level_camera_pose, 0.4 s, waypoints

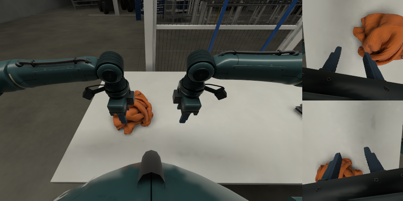R 115 349 280, -1 100 10, -1 10 -100, 51. L -99 354 281, 0 100 9, 1 -9 100, 50. Base. Head 0 45. Camera 1336, 0 71 71, 100 0 0
R529587320499600510499510400051 L475589320500600509501491600050 B500500500 E500500

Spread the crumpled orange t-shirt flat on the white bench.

B502537500
